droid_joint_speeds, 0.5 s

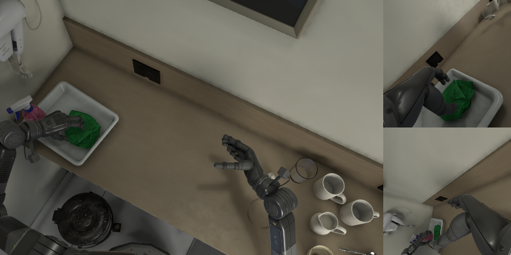R joints 70 39 -27 102 -87 63 -89, 541 -77 283, -14 99 -4, 92 12 -38, 96, tips 15 -12 123, 21 106 124, 4 106 125, -13 107 122, -28 104 102. L joints 2 60 40 111 92 -76 -23, 430 435 88, 27 -16 -95, -83 47 -31, 58, tips 15 -10 124, 23 -83 125, 6 -83 125, -10 -40 66, -21 -39 60. Torso joints 187. Camera 168 -90 1258, 38 12 -92, 45 -89 6

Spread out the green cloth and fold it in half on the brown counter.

[-0.01, 0.00, 0.00, 0.00, 0.00, 0.00, -0.01, 0.00, 0.000, 0.000, 0.000, 0.000, 0.000, 0.000, 0.000, 0.000, 0.000, 0.000, 0.000, 0.000, 0.000, 0.000, 0.000, -0.01, 0.00, -0.13, 0.00, -0.04, 0.12, -0.02, 0.40, 0.000, 0.000, 0.000, 0.000, 0.000, 0.000, 0.000, 0.000, 0.000, 0.000, 0.000, 0.000, 0.000, 0.000, 0.000, 0.002]
